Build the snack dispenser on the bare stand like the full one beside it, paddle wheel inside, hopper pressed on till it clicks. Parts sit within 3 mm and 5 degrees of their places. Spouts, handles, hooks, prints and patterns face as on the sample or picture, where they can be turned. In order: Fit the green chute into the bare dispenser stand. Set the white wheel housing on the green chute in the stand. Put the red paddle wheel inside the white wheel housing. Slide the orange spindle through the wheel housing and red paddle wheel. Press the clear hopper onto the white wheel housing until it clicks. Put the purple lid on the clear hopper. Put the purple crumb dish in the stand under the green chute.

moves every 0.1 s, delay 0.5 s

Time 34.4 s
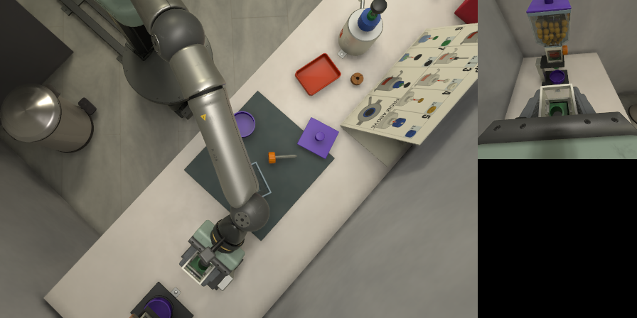C584 R470713207445558440426499567056e468666325

R500502500499500499500
R500506500498500498500
R501509500
R500510500
R500510500
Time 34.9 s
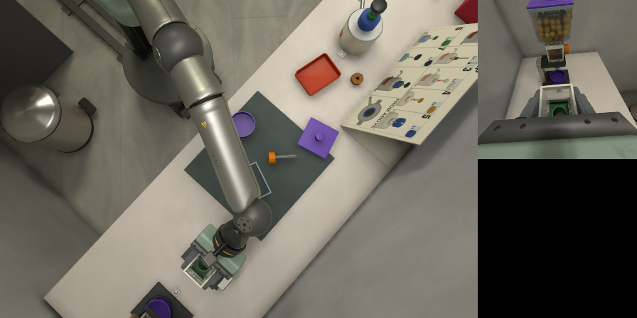C584 R471715206444557440427500568056e468671323

R500509500
R500507499
hold
hold
R500502500500500500516
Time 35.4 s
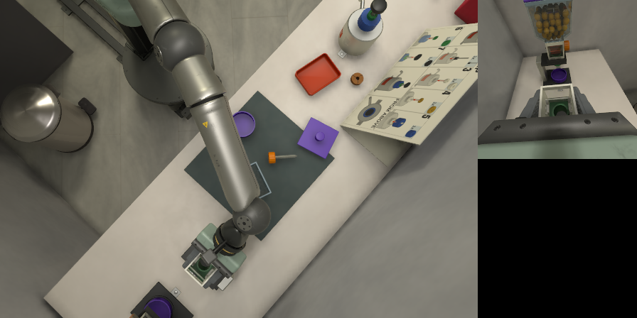C584 R471718206445557439427502568056e468671324

hold
hold
hold
hold
hold
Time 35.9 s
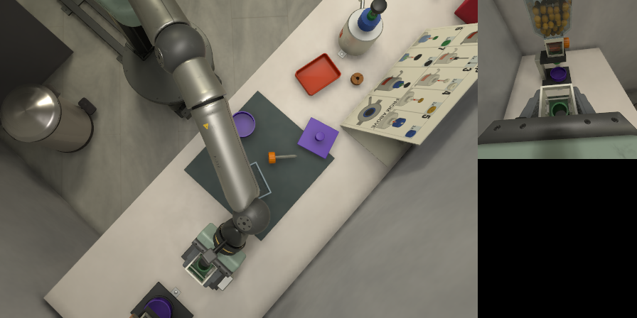C584 R471721206445557439427502568056e468672323

R503489503
R507479507
R508471511500498500500
R507470513500496500500
R503474516501491501500
R499484518503485501466
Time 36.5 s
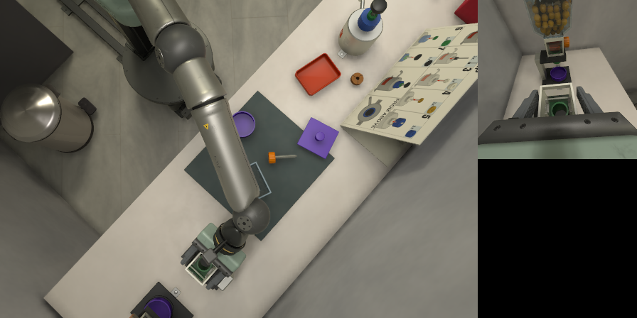C584 R471721206445557439427502568072e469672323

R497491520504482501500
R498497521504481501500
R499502522504481501500
R499505523503482501500
R499508523503482501500
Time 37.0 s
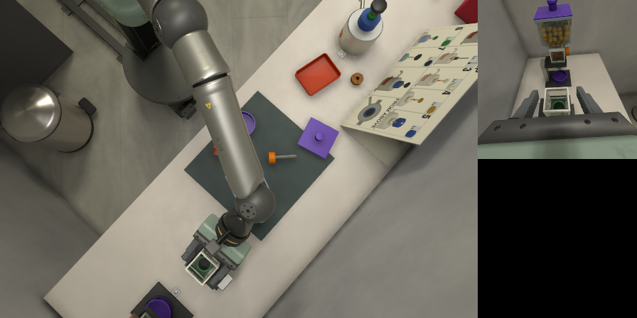C584 R474708212449557436422501562072e471654331

R501511523504481501500
R501513523504481502500
R502515523503482502500
R503517524503482501500
R503517525504481501500
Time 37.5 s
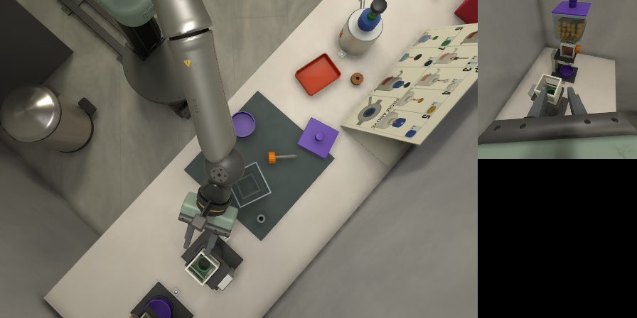C584 R473706223473561425405496531038e467630345

R503518525504481501500e515501512
R503518525504482501500e511502508
R502517525503482501500e506502504
R503518526503481501500e501500501
R503518525504481501500e499500497
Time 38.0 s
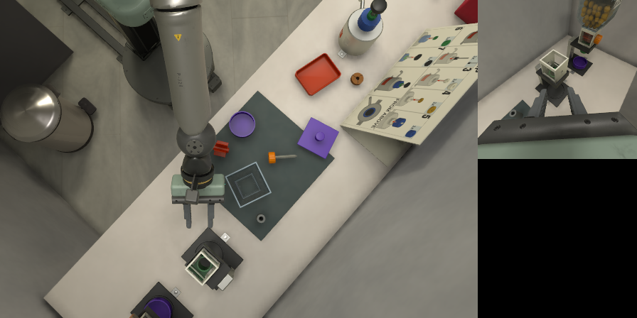C584 R474713236498565424400492496038e468623355

R503519526504481501500e497501495
R503519526503482501500
R503518527503482501500
R504518527504481501500
R503518526504481501500
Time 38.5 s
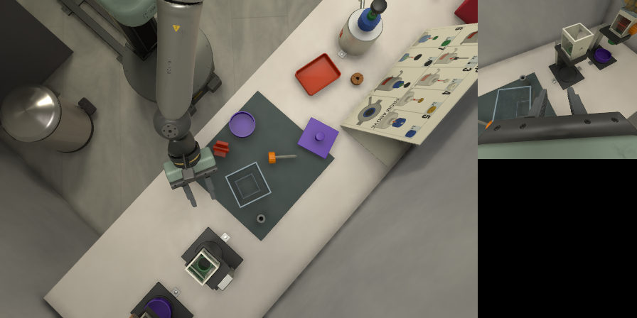C584 R475723250523570432409492460038e474624359

R503519526504481501500
R504519527503481501500
R504519527503481502500
R504518527504482502500
R503517525504483501500
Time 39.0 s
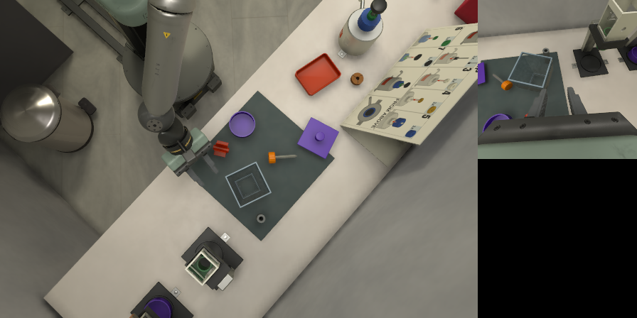C584 R477733265543574449429493430038e472625356

R502515522503484500500
R502511516502488500500
R501507510501493501500
R500503505
hold
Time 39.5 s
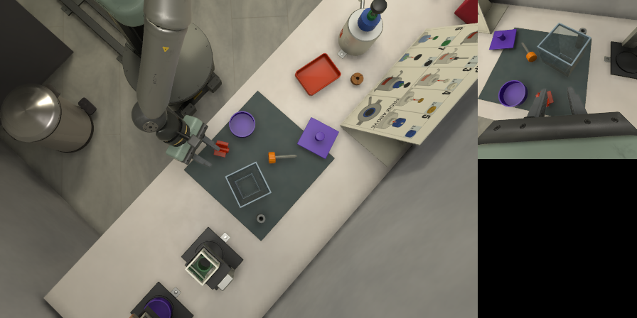C584 R480743280555579472458497409038e472629351

hold
hold
R503505499
R506511498
R508516498
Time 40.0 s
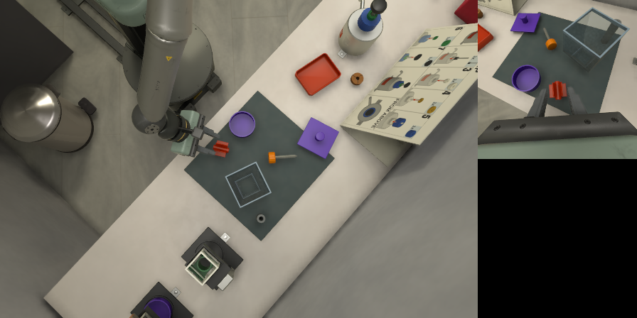C584 R480749288558580485475499403038e472632348

R508517498501499500500
R507514498
R504509499500500500500
R502504500
hold
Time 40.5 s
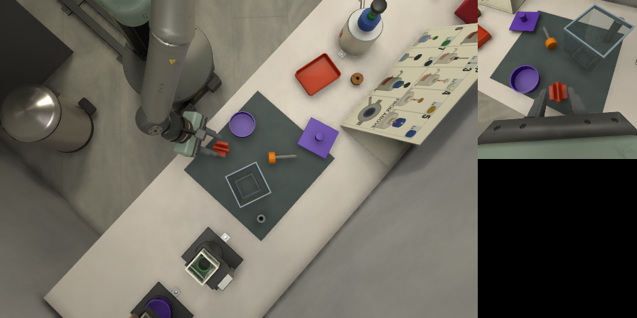C584 R482752287558580485475500403038e473633347

hold
R500500500500500500480
hold
hold
hold
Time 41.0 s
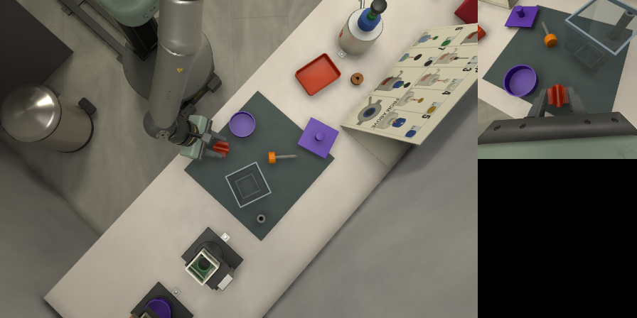C584 R485757287559580486476500403038e475638344

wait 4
R500499500500500500494
hold
R500500500
Re503502501
hold
hold
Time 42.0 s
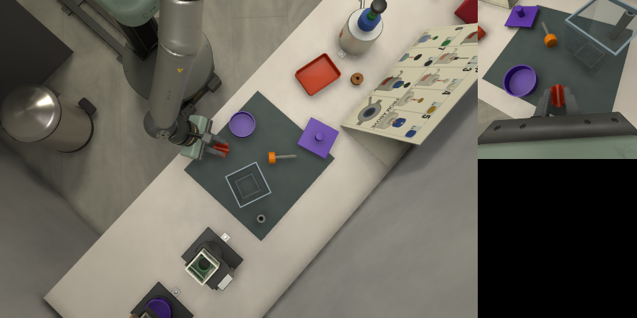C584 R485757287558580486476500403023e475638344

R499489499
R498477497500501500500
R494467490500503501500
R489460480501505501500
R486457474501506501500
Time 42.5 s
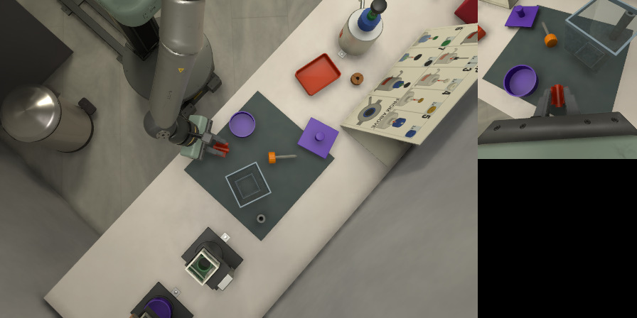C584 R485757287558580486476500403023e476639344

R485458470501507502500e491486507
R486460468501507502500e494491505
R487461466501507502500e494494501
R489462463501508502500e494498498
R491465461500508502500e496502494
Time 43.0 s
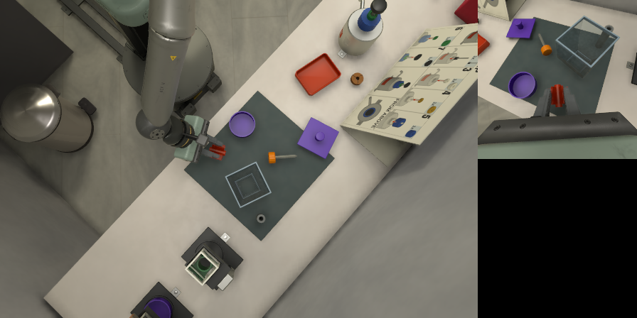C584 R482744282557580484472500404023e472630349

R494468459500507501500e497507489
R496469456501507501500
R499471455501508502500
R501473454500508502500
R502476452500508501500
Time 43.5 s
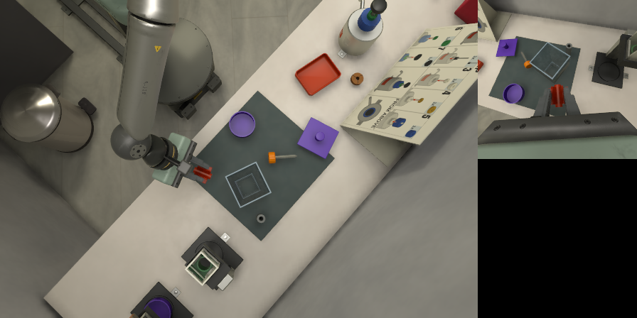C584 R474721264551583478459501409023e467625351

R502479450501508501500
R503485451500508502500
R505492452500508502500
R507503459500507501500
R507514467500505500500
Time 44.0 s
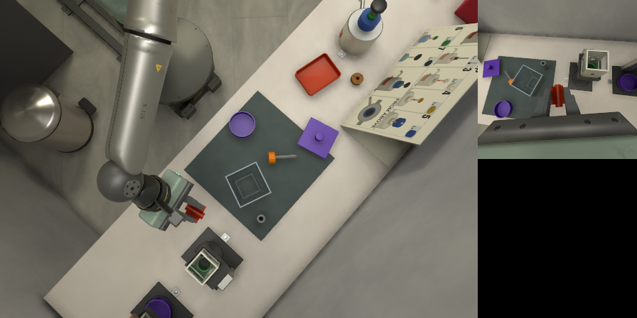C584 R473704240545585473446501416023e466633342

R506517480500503500500
R502517491
R502510498
R501504500
hold
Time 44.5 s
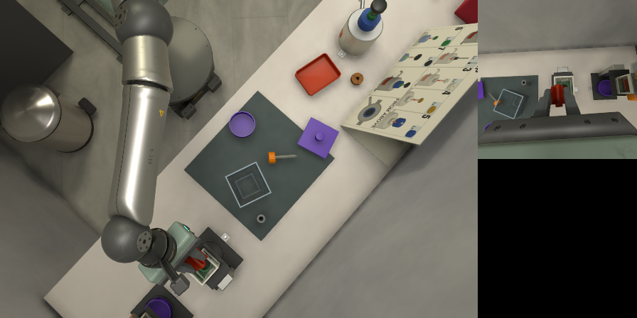C584 R474699214537588468434500425023e455653323

hold
R499504500
R499507500
R500508499
R501506499
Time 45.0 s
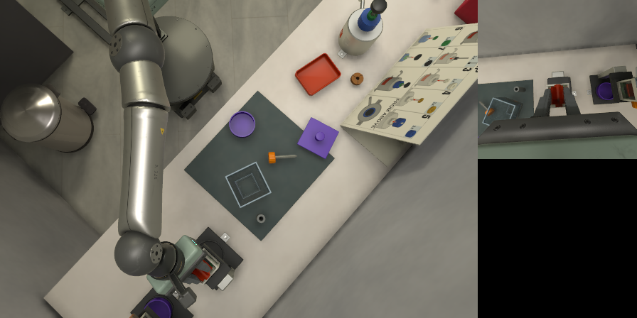C584 R476705209536588468432500426023e450662318

R501504499499500499500
R501504500497500497500
R500504500496500495500
R499506501495500494500
R498509501495500495500
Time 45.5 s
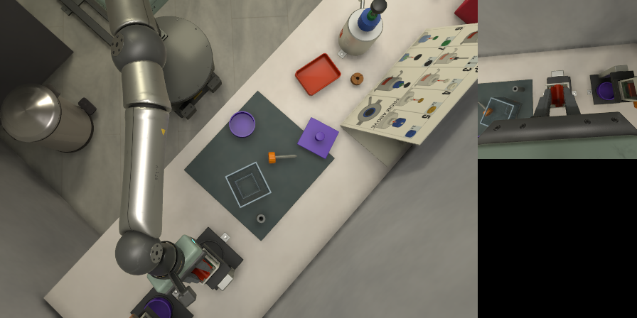C584 R476708209536588468432500426023e451662318

R500510502496500496500
R499512501
R499513500
R500513500
R500511500
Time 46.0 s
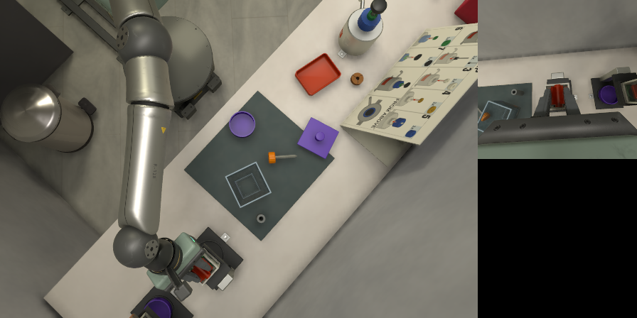C584 R476711208542583463432501426023e455658321

R500506501
R500502500
hold
hold
R500500500500500500510
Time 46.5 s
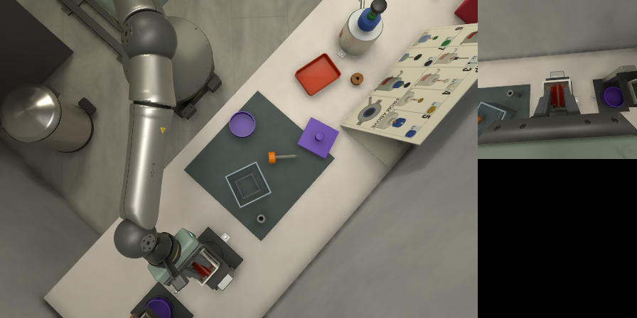C584 R475717209544580460432500426023e457658322

R500500500500500500503
hold
hold
hold
hold
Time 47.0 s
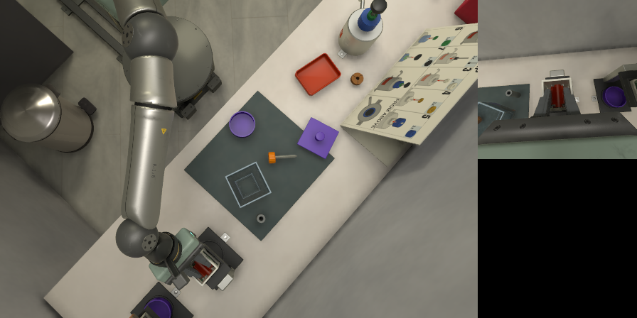C584 R475719209544580460432500426024e457658322

hold
hold
R500490500
R500480501
R502474504500499500500
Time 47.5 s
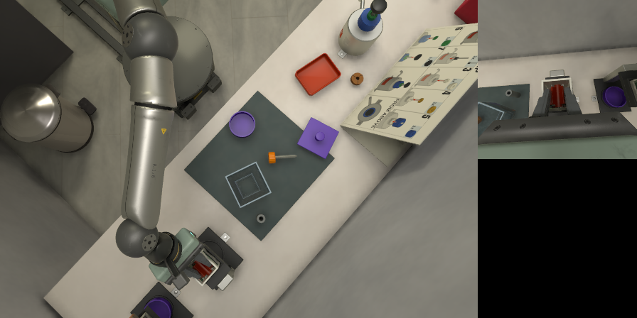C584 R475719209544580460432500426026e457658322

R506475508500498501500
R514484521500496504500
R522493534501493507522
R527498542502492508500
R527500543502492508500
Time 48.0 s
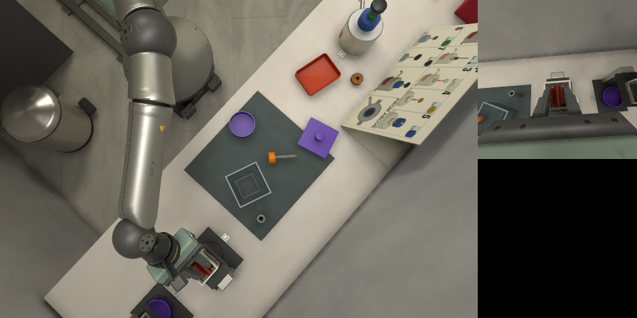C584 R475713209545580460433500426026e457656322

R528501544501491508500
R529501544501491509500
R528502544502491509500
R528503544502491509500
R528504544502491508500e522492533
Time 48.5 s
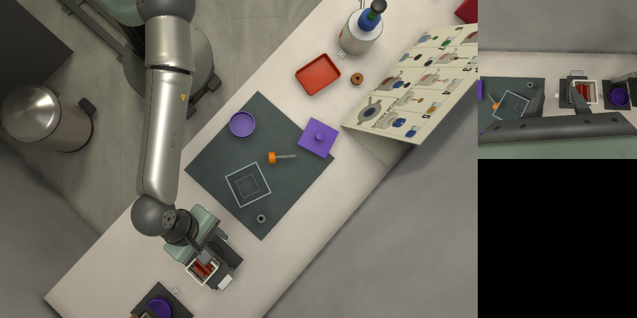C584 R486707225541585466441495419048e467645333

R528506544502491508500
R527510543502490509500
R525516541502490510500
R523526537502490510500
R519535531502489510500
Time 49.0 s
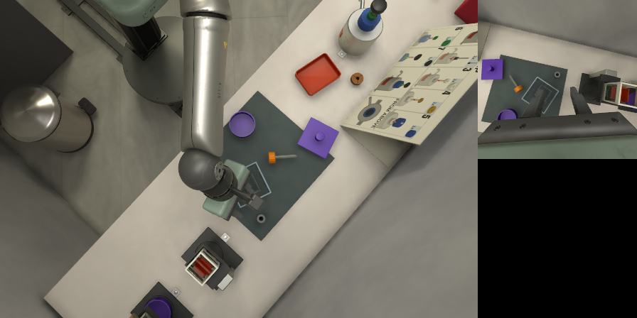C584 R502708250532591474457489410048e480636352

R514542524502489510500
R510547517501490509500
R506550511501491509500
R503550509502491508500
R503546507501492507500e514530497
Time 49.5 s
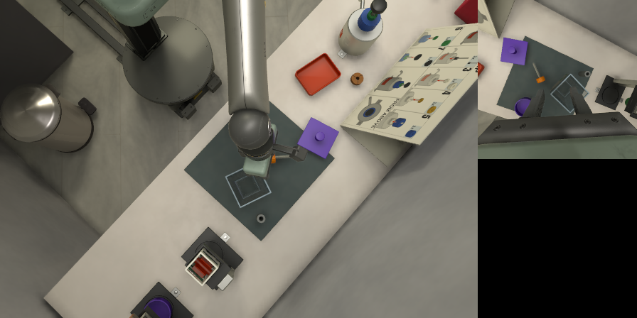C584 R515718272519596482478486404048e491635368

R502539505501493506500
R502528504501495505500
R500516502500497503500
R500507501
hold
